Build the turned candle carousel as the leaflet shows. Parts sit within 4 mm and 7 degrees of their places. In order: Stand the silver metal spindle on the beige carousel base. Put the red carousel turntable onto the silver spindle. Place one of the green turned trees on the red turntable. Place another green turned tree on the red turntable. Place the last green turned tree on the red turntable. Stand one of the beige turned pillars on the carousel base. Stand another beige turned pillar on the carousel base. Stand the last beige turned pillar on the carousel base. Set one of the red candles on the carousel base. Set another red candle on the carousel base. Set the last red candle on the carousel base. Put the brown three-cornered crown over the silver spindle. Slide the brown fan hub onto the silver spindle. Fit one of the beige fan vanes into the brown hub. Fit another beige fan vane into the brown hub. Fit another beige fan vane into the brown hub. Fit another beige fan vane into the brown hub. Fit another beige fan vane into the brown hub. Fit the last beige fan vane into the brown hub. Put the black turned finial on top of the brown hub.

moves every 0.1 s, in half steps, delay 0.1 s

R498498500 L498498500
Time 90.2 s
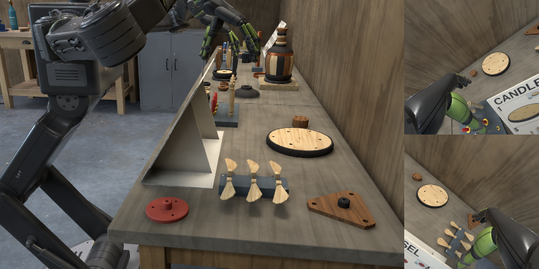C521 R516534468499600500600501495096t515488623i521606624m504606625r487607622l472604602e461515406 L516547563500600500400500505096t515512623i521394624m504394625r487393622l472396602e476524636

R498492500 L498492500
R498478500e500482500 L498478500e500482500
R498460500e502466502 L498462500e500466500
R498452500e502456502 L498452500e500456500
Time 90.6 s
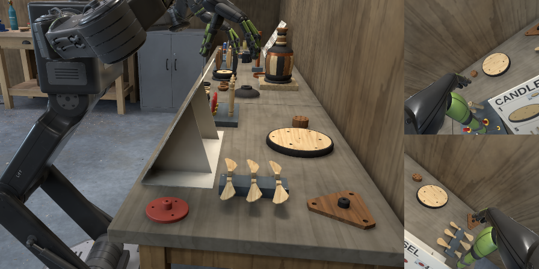C521 R516531468499600500600501495096t515488623i521606624m504606625r487607622l472604602e461514406 L516543563500600500400500505096t515512623i521394624m504394625r487393622l472396602e476522635

R496456500e500456500 L498454500e500458500
R496466500e498462498 L498466500e498464502
R498478500e500476500 L496480500e500478502
Le500494500
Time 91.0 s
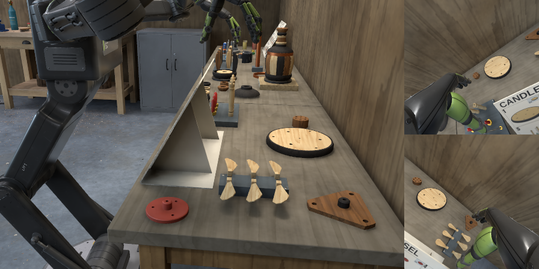C521 R516522468499600500600501495096t515488623i521606624m504606625r487607622l472604602e461504406 L516535563500600500400500505096t515512623i521394624m504394625r487393622l472396602e476513635

hold
hold
hold
hold
B504499498
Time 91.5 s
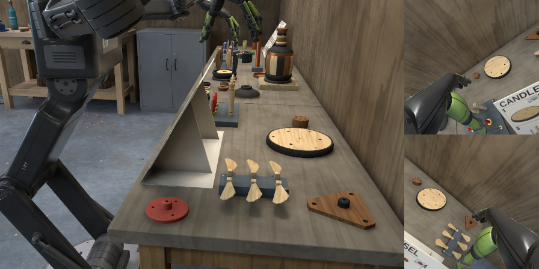C521 R516522468499600500600501495096t515488623i521606624m504606625r487607622l472604602e461503406 L516535563500600500400500505096t515512623i521394624m504394625r487393622l472396602e476512636

B514496495
B527491490
B538488486
B544486483
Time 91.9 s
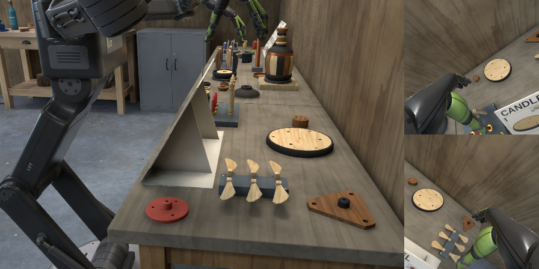C521 R521521464500600499600500493096t515488623i521606624m504606625r487607622l472604602e465503403 L523534559501600499400501507096t515512623i521394624m504394625r487393622l472396602e483512632

R507504495 B546485483
B543486484
B537489486
B527492489
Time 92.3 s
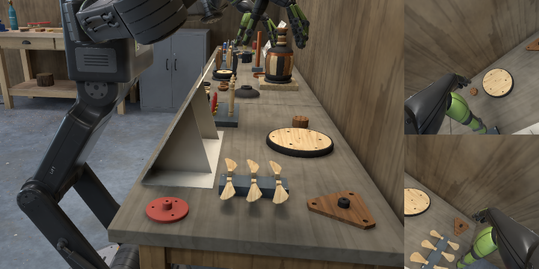C521 R540523449499600500599501488096t515488623i521606624m504606625r487607622l472604602e478503393 L546535544499600500401499512096t515512623i521394624m504394625r487393622l472396602e508512621

B514495494
hold
hold
hold
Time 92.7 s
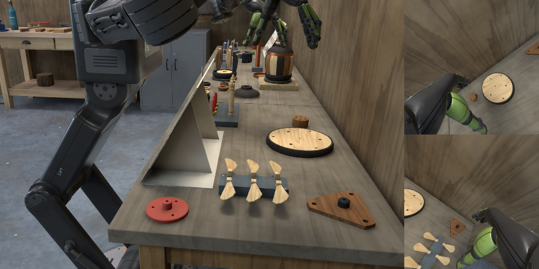C521 R542522446499600500599501486096t515488623i521606624m504606625r487607622l472604602e482503388 L550535540500600500401500514096t515512623i521394624m504394625r487393622l472396602e517512616

hold
hold
hold
hold
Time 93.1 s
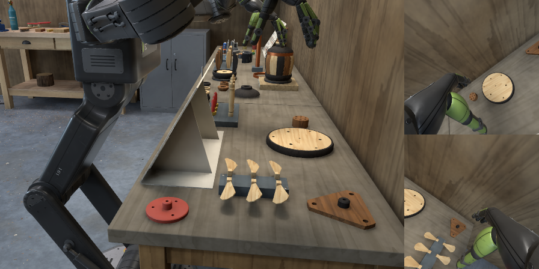C521 R543522446499600500599501486096t515488623i521606624m504606625r487607622l472604602e482503389 L550535540500600500401500514096t515512623i521394624m504394625r487393622l472396602e517512616

hold
hold
hold
E509503
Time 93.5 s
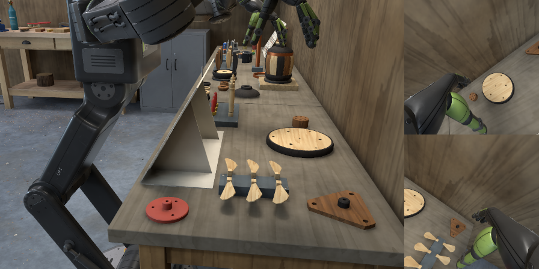C521 R542522446499600500599501486096t515488623i521606624m504606625r487607622l472604602e482503389 L550535540500600500401500514096t515512623i521394624m504394625r487393622l472396602e517512616

E533510
E564519
E590527
E599530
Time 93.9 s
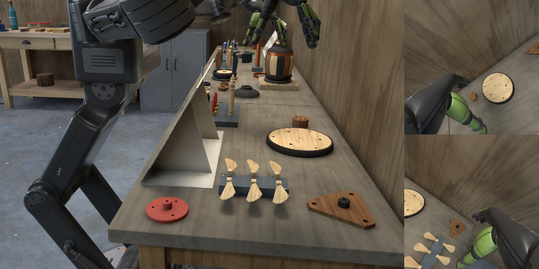C521 R543522446499600500599501486096t515488623i521606624m504606625r487607622l472604602e482503389 L550535540500600500401500514096t515512623i521394624m504394625r487393622l472396602e517512616

E587526
E556517
hold
hold
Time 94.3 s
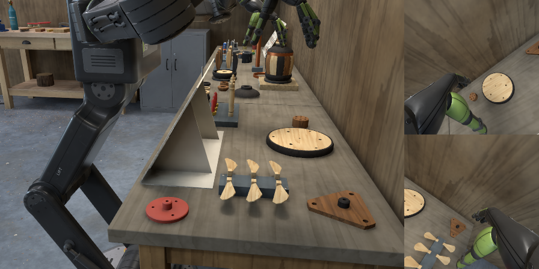C521 R543522446499600500599501486096t515488623i521606624m504606625r487607622l472604602e482503389 L550535540500600500401500514096t515512623i521394624m504394625r487393622l472396602e517512616

hold
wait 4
Lr500502500
Li501500500m501500500r500520501l501508504
Li502500500r501552487l503537506
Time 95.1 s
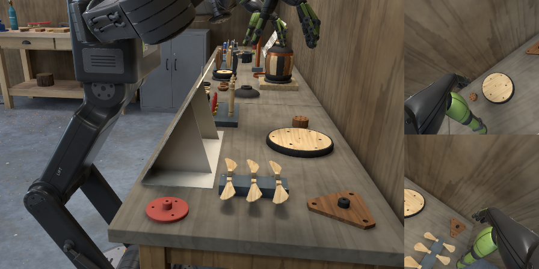C521 R543522446499600500599501486096t515488623i521606624m504606625r487607622l472604602e482503389 L550535540500600500401500514096t515512623i521394624m504394625r487395622l472396602e517512616

Lm502500500r502563458l507561486
Li502500500r502543447l506554460
Lr502515460l505527455
Lr501501486l501504473
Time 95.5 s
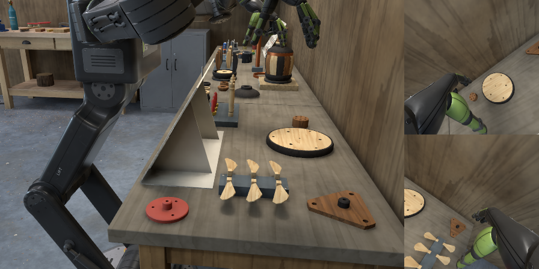C521 R543522446499600500599501486096t515488623i521606624m504606625r487607622l472604602e482503389 L550535540500600500401500514096t515512623i523395624m506394625r489460576l479461579e517512616

Lr500500498l500500491
L499498504t500495501i500507501m500506500r500500497l500500495
L502500518500506500500t500488501i500515501m500512500
L507502536498512499500t500488501i500514501m500512500
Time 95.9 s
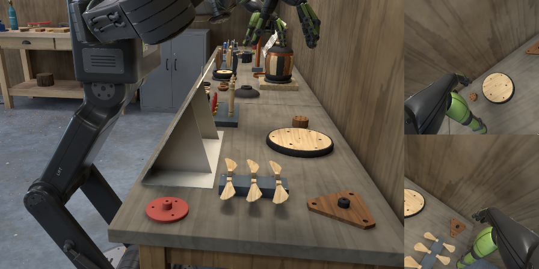C521 R543522446499600500599501486096t515488623i521606624m504606625r487607622l472604602e482503389 L550535541500600500401500515096t515509624i524399625m506397625r490460568l479461561e517512617

L512504557497520501500t500487500i500511500m500512500
L514508575497528501500t500488500i500511500m500512500
L515510584495534502500t500487500i500511500m500512500
L514510581495536502500t500487500i500511500m500512500
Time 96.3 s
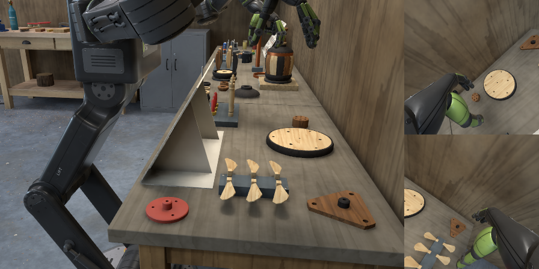C521 R543522446499600500599501486096t515488623i521606624m504606625r487607622l472604602e482503389 L553537554499600498405499532063t515493624i524416626m506413625r490460566l479461560e505515628

L510510575495536502500t500489500i500512500m500512500
L509512573496536501500t500490500i500505500m500512500
L504514567497536501500t500492500i500506500m500505500
L497518564497536503500t500498500m500504500
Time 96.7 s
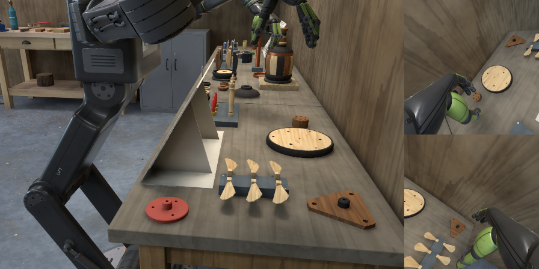C521 R543522446499600500599501486096t515488623i521606624m504606625r487607622l472604602e482503389 L556540571496600495417499556037t515479624i524427626m506428625r490460566l479461560e488515638

L486520559497536503500t500497500
L475524553499538504500t500497499i500503499m500504499r500499499
L465528539499538504500t500498500i500501500m500501500r500499500
L455530527499536504500
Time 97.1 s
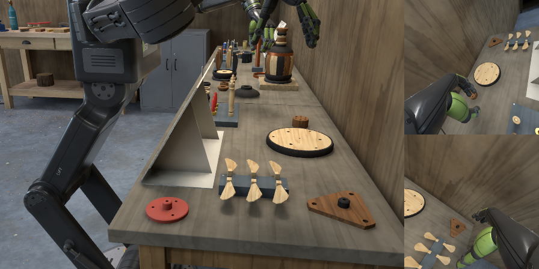C521 R543522446499600500599501486096t515488623i521606624m504606625r487607622l472604602e482503389 L552545583492600495436498576029t515475624i524431625m506431625r490460566l479461560e479514641

L447530511499536504500i500499500
L445530500499538504500
L444530491499538504500
L446530485501536504500
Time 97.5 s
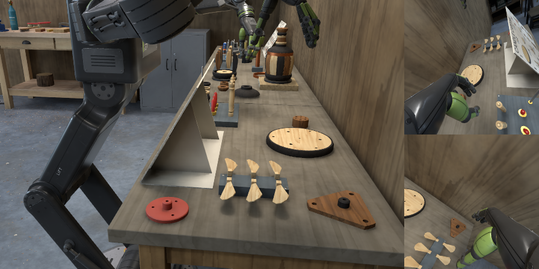C521 R543522446499600500599501486096t515488623i521606624m504606625r487607622l472604602e482503389 L541552585488599497459498591029t515476624i524431625m506431625r490459566l479461560e473512643

L445530483501536504500
L445532481500536506500
L446534477501536504500
L447536475501536504500
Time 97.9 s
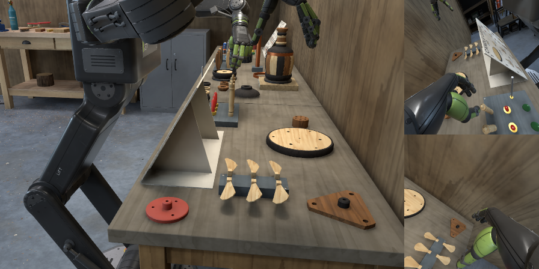C521 R543522446499600500599501486096t515488623i521606624m504606625r487607622l472604602e482503389 L530559582484599500485497599030t515476624i524431625m506431625r490459566l479461560e472512643

L445540475501536504500
L445544475501536504500
L447552475501536504500
L452558475502534505500
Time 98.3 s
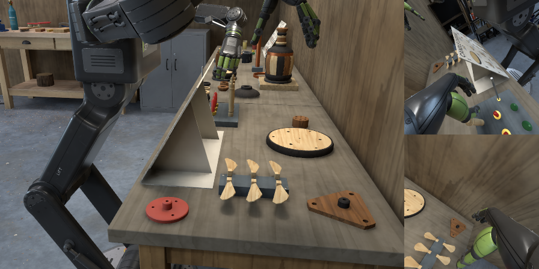C521 R543522446499600500599501486096t515488623i521606624m504606625r487607622l472604602e482503389 L518569577482598506513497599030t515476624i524431625m506431625r490459566l479461560e474514642

L460564480502532505500
L471562486501528503500
L484552492501520503500
L493538495502512501500e519510494
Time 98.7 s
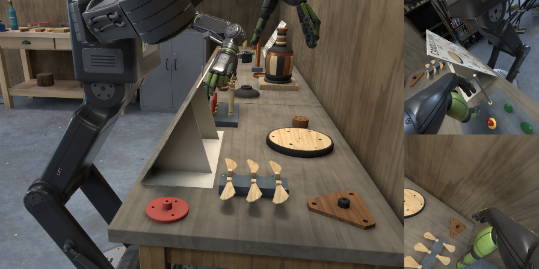C521 R543522446499600500599501486096t515488623i521606624m504606625r487607622l472604602e482503389 L510583573481597511535496593030t515476624i524431625m506431625r490459566l479461560e479520641

L496520499500506500500e513506494
Le503502499
L496498499
hold
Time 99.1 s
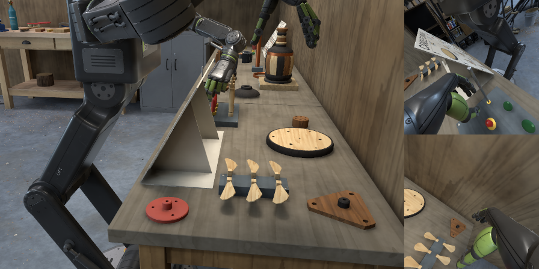C521 R543522446499600500599501486096t515488623i521606624m504606625r487607622l472604602e482503389 L510587573481597512539496592030t515476624i524431625m506431625r490459566l479461560e482522640

hold
hold
L498496499
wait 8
L483498505
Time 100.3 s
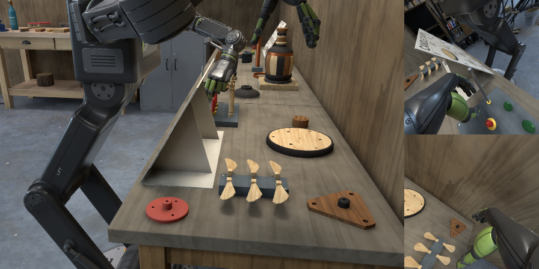C521 R543522446499600500599501486096t515488623i521606624m504606625r487607622l472604602e482503389 L510587573481597512539496592030t515476624i524431625m506431625r490459566l479461560e482521640

L473498512
L470498513
L473498510
L481500506
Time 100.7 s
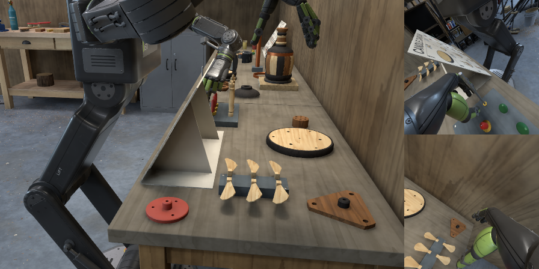C521 R543522446499600500599501486096t515488623i521606624m504606625r487607622l472604602e482503389 L506587575481597512539496592030t515476624i524431625m506431625r490459566l479461560e478519641

L486500504
hold
L496498501
hold
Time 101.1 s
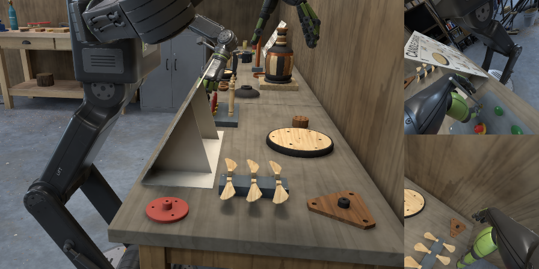C521 R543522446499600500599501486096t515488623i521606624m504606625r487607622l472604602e482503389 L503587576481597512539496592030t515476624i524431625m506431625r490459566l479461560e475517642

hold
Lt500495500i500504500m500505500
hold
Lt500495500i500505500m500505500
Lt500495500i500505500m500505500
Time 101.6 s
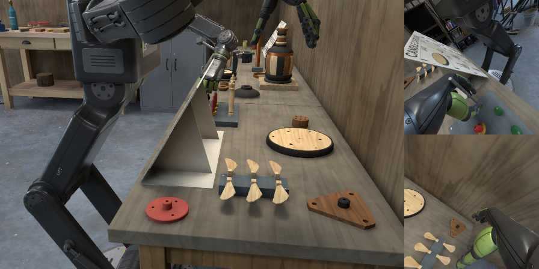C521 R543522446499600500599501486096t515488623i521606624m504606625r487607622l472604602e482503389 L503587576481597512539496592022t515472624i524434625m506435625r490459566l479461560e475517642

Li500505500m500505500
Lt500496500i500505500m500505500
Lt500496500i500505500m500505500
Lt500495500i500505500m500505500
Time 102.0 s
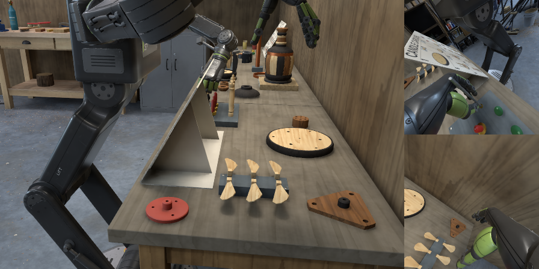C521 R543522446499600500599501486096t515488623i521606624m504606625r487607622l472604602e482503389 L503587576481597512539496592011t515467624i524440625m506441626r490459566l479461560e475517642

Lt500495500i500505500m500505500
Lt500495500i500505500m500505500
Lt500495500i500505500m500505500
Lt500495500i500505500
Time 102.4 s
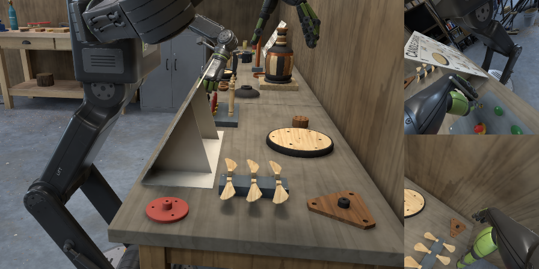C521 R543522446499600500599501486096t515488623i521606624m504606625r487607622l472604602e482503389 L503587576481597512539496592000t515461625i524446626m506447626r490459566l479461560e475517642

Lt500496499i499502499m500502499r500500499
Lt500496498r500500497l500499498
L498496499t500494498i499504499m500504499l501500497
L498488499r500500497l501500497
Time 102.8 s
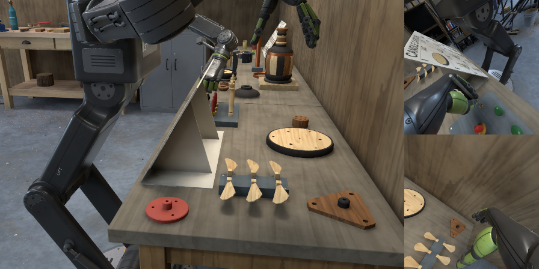C521 R543522446499600500599501486096t515488623i521606624m504606625r487607622l472604602e482503389 L503587576481597512539496592000t515459624i524447625m506449625r490459564l478461559e475517642

L498480499m500503499r500500497l500500498
L498472499r500499498
L498466499
L496462499m500499500l500499499
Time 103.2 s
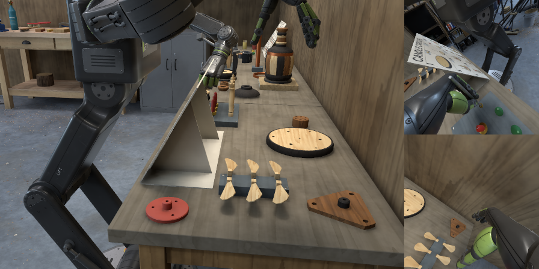C521 R543522446499600500599501486096t515488623i521606624m504606625r487607622l472604602e482503389 L503582576481597512539496592000t515459625i525448626m506452624r490459561l478461556e475516642

L496464499
L498478499
Lm500501500
hold
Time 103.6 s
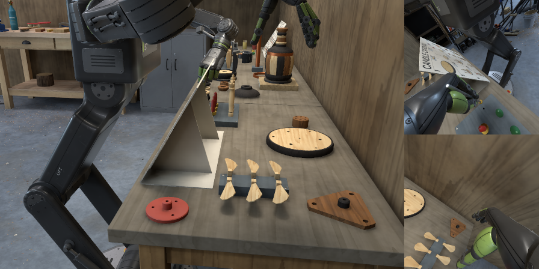C521 R543522446499600500599501486096t515488623i521606624m504606625r487607622l472604602e482503389 L503577576481597512539496592000t515458624i524448626m506451624r490459561l478460555e473515643

L498498499
L498496499
L507482498500498500500
L520470496501496498500
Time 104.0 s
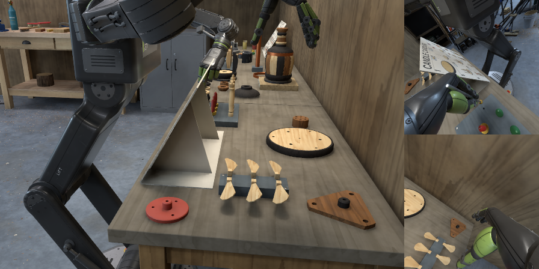C521 R543522446499600500599501486096t515488623i521606624m504606625r487607622l472604602e482503389 L503576576481597512539496592000t515458624i524448626m506452625r490459561l478460555e473515643

L546464495503492499500
L570462494503486499500
L590468491503484499500
L598476487503482499500
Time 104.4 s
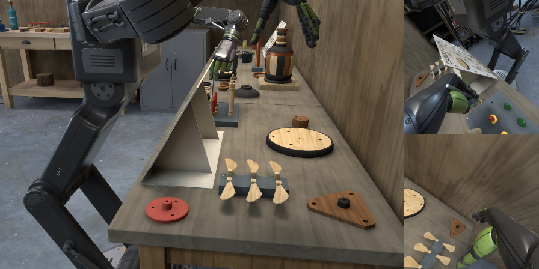C521 R543522446499600500599501486096t515488623i521606624m504606625r487607622l472604602e482503389 L515569575481597512531495595000t516458624i524448626m506452625r490459561l478460555e479517641

L601480482503478499500e567518470
L601484478503476497500i498504498e570516463
L600488469506476496500e569520458
L594492461505476498500e569514454
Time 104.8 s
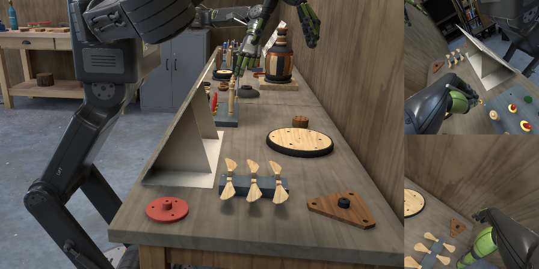C521 R543522446499600500599501486096t515488623i521606624m504606625r487607622l472604602e482503389 L538565571479597510515493599000t515458624i524449626m506452625r490459561l478460555e493522635

L592494449505476498500
L587498439505474498500i500503499
L581502431503474497500
L573504424503476497500
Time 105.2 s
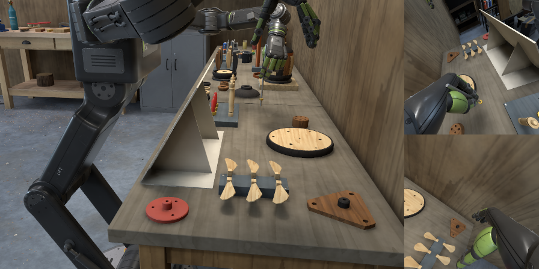C521 R543522446499600500599501486096t515488623i521606624m504606625r487607622l472604602e482503389 L558565560478597510497489599000t515457624i524450625m506452625r490459561l478460555e509525623

L565508417505476498500
L560512413505476498500
L554518411503478497500
L548522409503480497500
